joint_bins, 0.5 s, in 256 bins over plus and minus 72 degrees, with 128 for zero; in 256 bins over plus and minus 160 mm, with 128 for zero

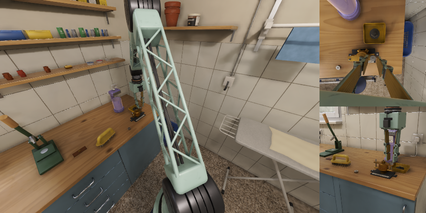R joints 30 40 97 0 43 160, 727 -407 118, 0 0 -100, -18 -98 0, 35. Torso joints 147. Base. Camera 35 142 713, 51 -63 -58, -78 -63 0

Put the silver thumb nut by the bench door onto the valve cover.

124 122 136 128 126 68 58 128 128 128 128
